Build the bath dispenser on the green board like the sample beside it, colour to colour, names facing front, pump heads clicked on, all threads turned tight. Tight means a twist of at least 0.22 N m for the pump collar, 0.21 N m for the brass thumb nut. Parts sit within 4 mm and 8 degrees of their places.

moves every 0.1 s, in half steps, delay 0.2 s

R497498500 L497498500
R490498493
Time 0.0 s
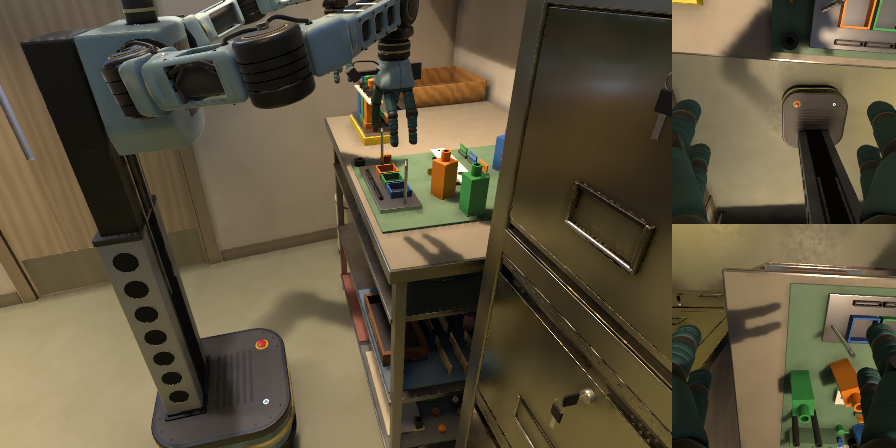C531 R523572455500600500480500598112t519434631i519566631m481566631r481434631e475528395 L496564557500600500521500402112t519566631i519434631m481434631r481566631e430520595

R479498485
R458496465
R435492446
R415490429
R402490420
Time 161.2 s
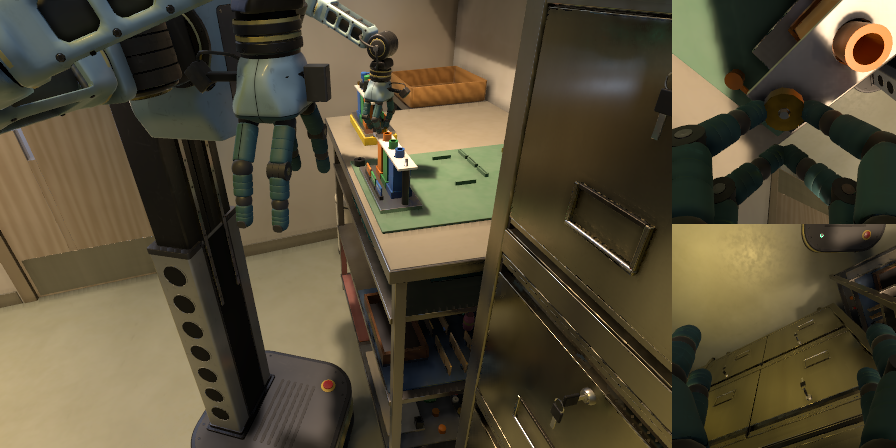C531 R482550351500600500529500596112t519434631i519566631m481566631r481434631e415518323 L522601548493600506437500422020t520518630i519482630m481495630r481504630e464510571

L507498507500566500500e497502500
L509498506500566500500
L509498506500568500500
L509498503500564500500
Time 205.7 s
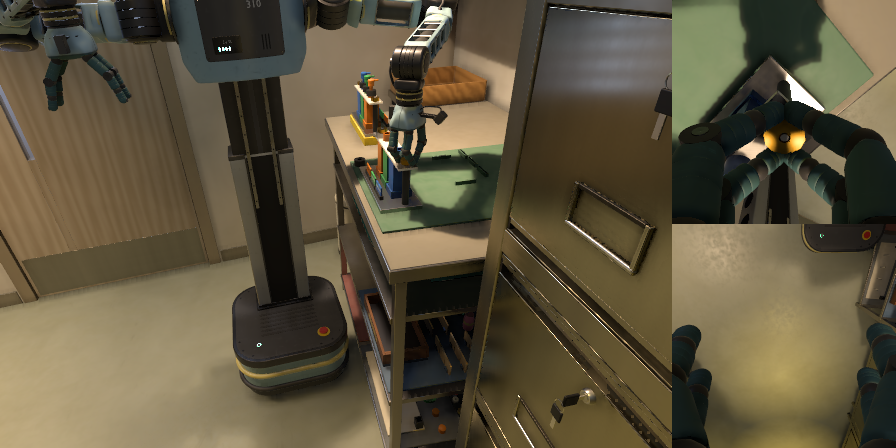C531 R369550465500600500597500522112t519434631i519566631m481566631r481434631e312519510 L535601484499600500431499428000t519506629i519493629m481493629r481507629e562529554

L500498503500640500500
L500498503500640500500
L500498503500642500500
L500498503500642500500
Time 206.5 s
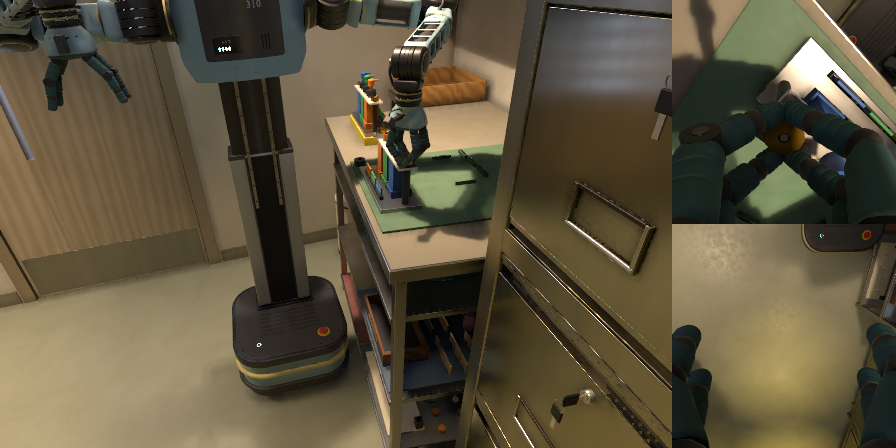C531 R369550465500600500597500522112t519434631i519566631m481566631r481434631e312519510 L535601484500600500438500579000t519506629i519493629m481493629r481506629e562529554

L500498503500634500500
L500498503500596500500
Lt499496498i500509496r500490496
L500498503500520500500
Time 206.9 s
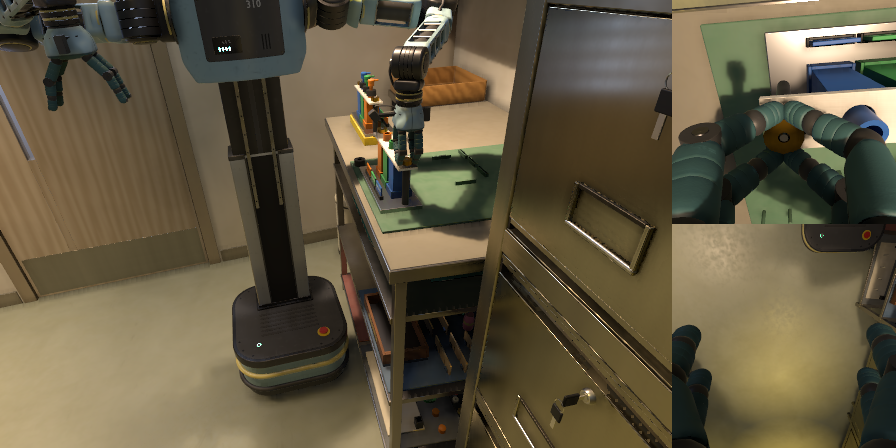C531 R369550465500600500597500522112t519434631i519566631m481566631r481434631e312519510 L535601484500600501503499600000t519506629i519493629m481493629r481506629e562530554

Lt499499500i500505498m500504498r500494498
hold
Lr500495498
Lt500499500i500504499m500504499r500496498
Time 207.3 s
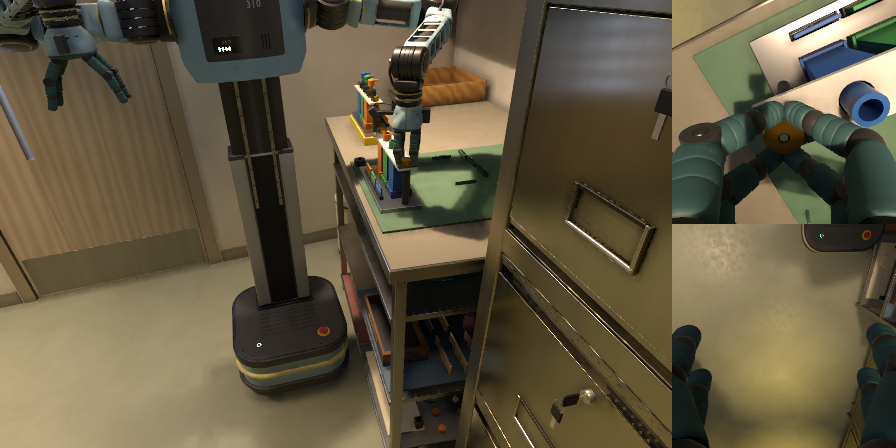C531 R369550465500600500597500522112t519434631i519566631m481566631r481434631e312519510 L535601484500600501527499596000t519506629i519493629m481493629r481506630e562530554

Lt500504501i500498500m500498500r500502500
L500496503t500509501i500492501m500492501r500509501
L500492503t499510501i500490501m500490501r500511501
L499490501500474500500t499509501i500490501m500490501r500511501
L499492501500432500500t500504501i500492501m500494501
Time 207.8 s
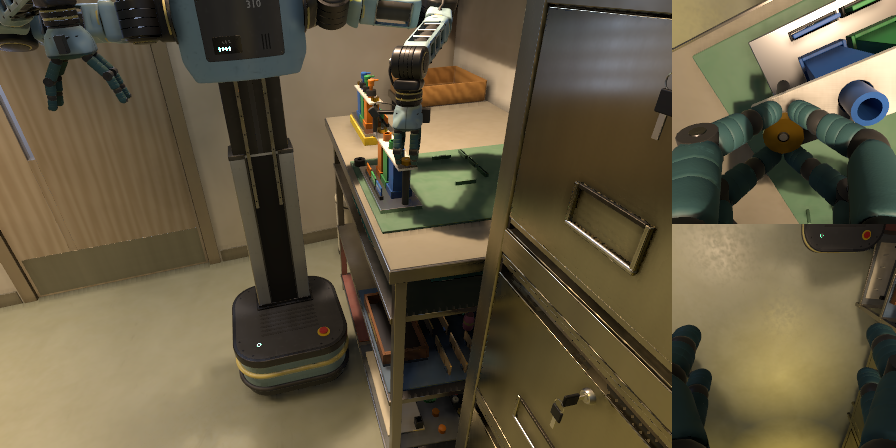C531 R369550465500600500597500522112t519434631i519566631m481566631r481434631e312519510 L535601484500600501527499596006t519512630i519489630m481489630r481510630e562529554

L499496501500392500500i500497500m500498500r500503500
L499498501500370500500r500500501
L499500501500362500500i500501500r500499500e501494499
L500500503500360500500
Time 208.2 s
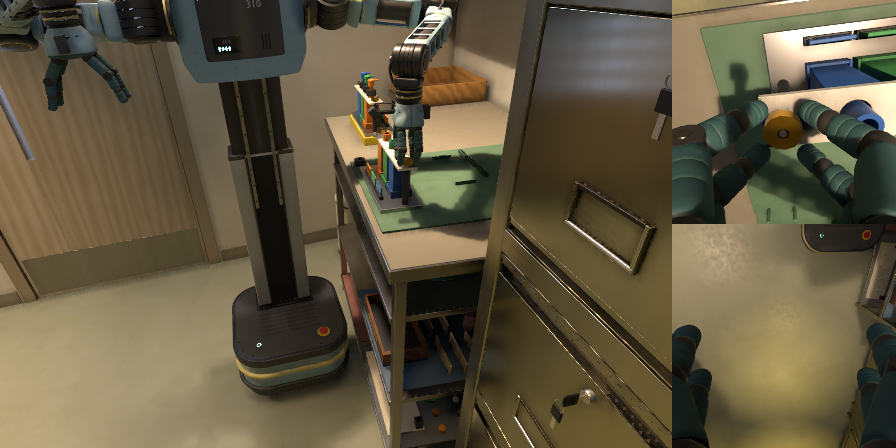C531 R369550465500600500597500522112t519434631i519566631m481566631r481434631e312519510 L535600484500600501488499599021t519518631i519481631m481482631r481518631e562529554

L501498501500360500500
L500498503500360500500
L500498503500360500500
L500500503500360500500
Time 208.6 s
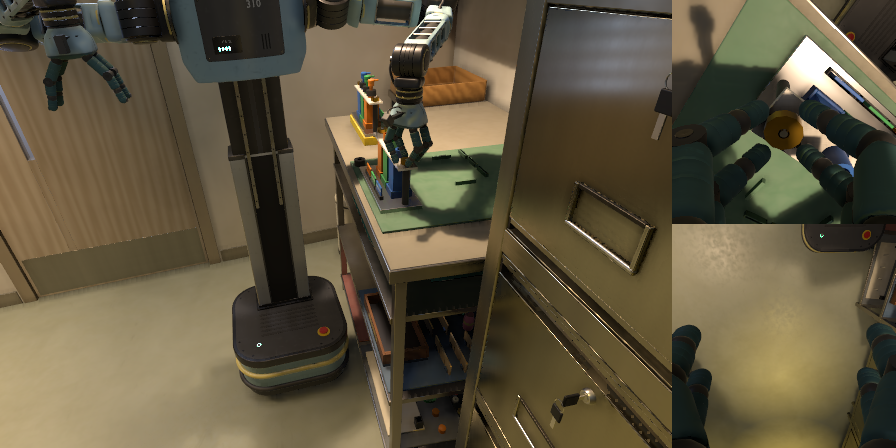C531 R369550465500600500597500522112t519434631i519566631m481566631r481434631e312519510 L535600484499600501421499561020t519518631i519482631m481482631r481517631e562529554

L500500503500360500500
L500500503500360500500
L499498501500360500500
L499498501501358499500
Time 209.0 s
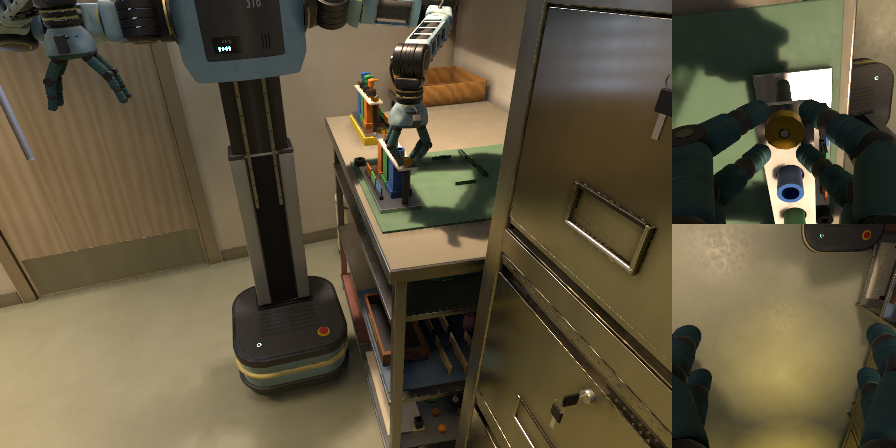C531 R369550465500600500597500522112t519434631i519566631m481566631r481434631e312519510 L535600484499600500401499486020t519518631i519482631m481482631r481517631e562529554

L499500501501358499500
L500500503500360500500
L500500503499360499500
L500498503499360499500
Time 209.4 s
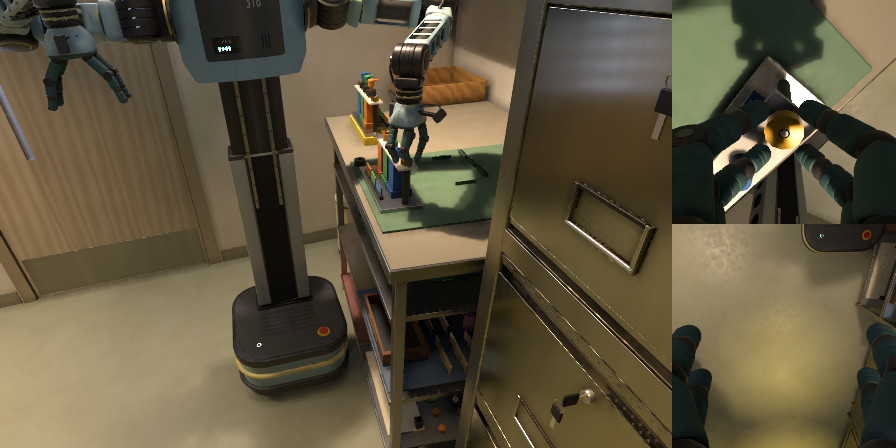C531 R369550465500600500597500522112t519434631i519566631m481566631r481434631e312519510 L535600484499600500442500419020t519518631i519482631m481482631r481517631e562529554

L499498501500360500500
L499498501500360500500
L499500501500360500500
L500500503500358500500
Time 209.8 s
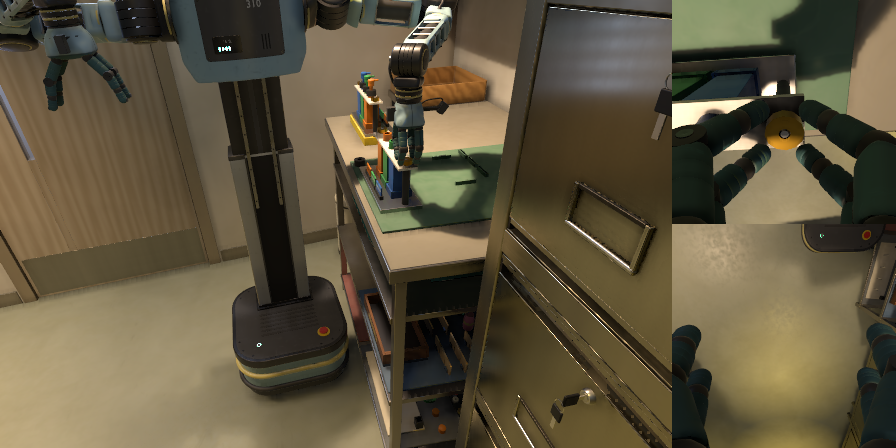C531 R369550465500600500597500522112t519434631i519566631m481566631r481434631e312519510 L535600484500600499517499401020t519518631i519482631m481482631r481517631e562529555

L500500503500358500500
L500498503500360500500
L499498501500360500500e501496496
L499500501500360500500
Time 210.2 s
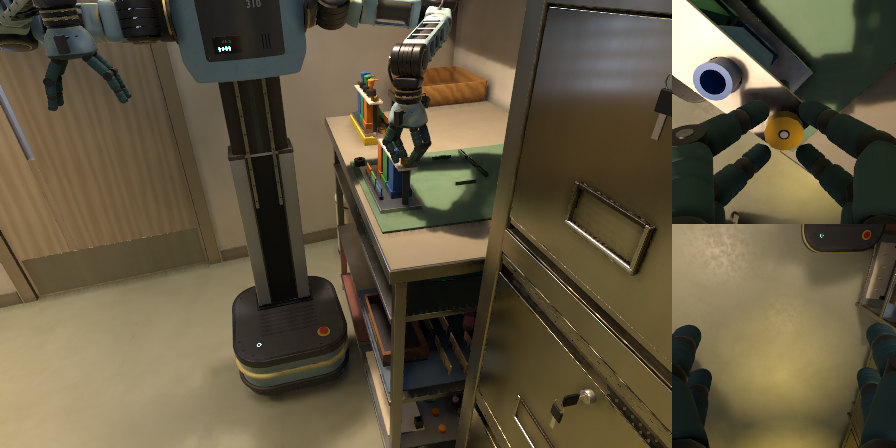C531 R369550465500600500597500522112t519434631i519566631m481566631r481434631e312519510 L535600484501600499583499444020t519518631i519482631m481482631r481517631e562530555

L500500500500384500500
L500500503500426500500
hold
hold
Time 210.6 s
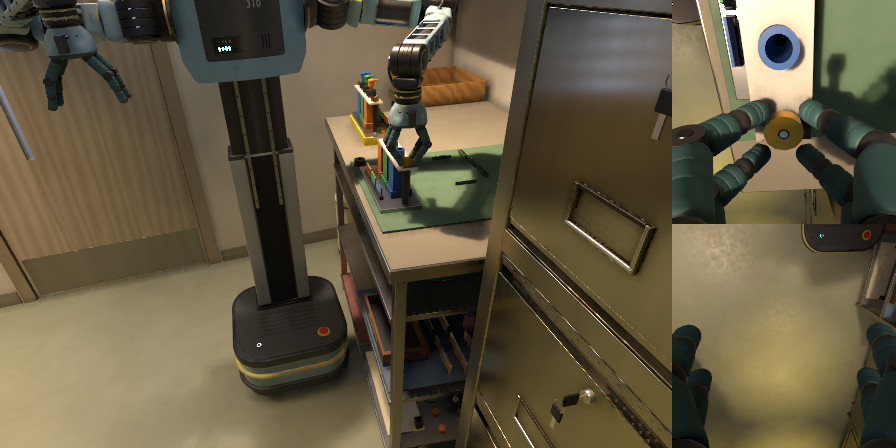C531 R369550465500600500597500522112t519434631i519566631m481566631r481434631e312519510 L535600484501600500599499515020t519518631i519482631m481482631r481517631e562529554

hold
hold
L500502500t500494499i500504500m500504500r500495500
L500504500
L499506501i500504500
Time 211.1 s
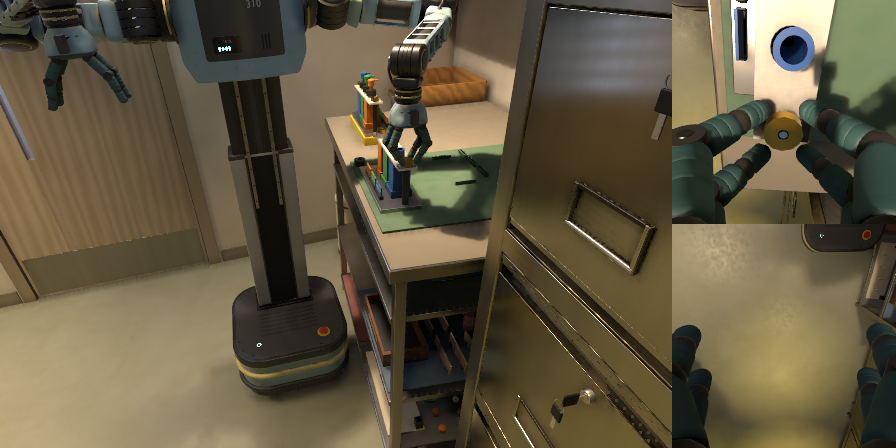C531 R369550465500600500597500522112t519434631i519566631m481566631r481434631e312519510 L535600484501600500597499523018t519517631i519482631m481483631r481517631e562529554

L499506501500508500500t500496500i500504500m500504500r500495500
L500504503500544500500i500504500m500504500
L500502503500586500500i500504500
L500500503500620500500t500499499i500502499m500502499r500497499
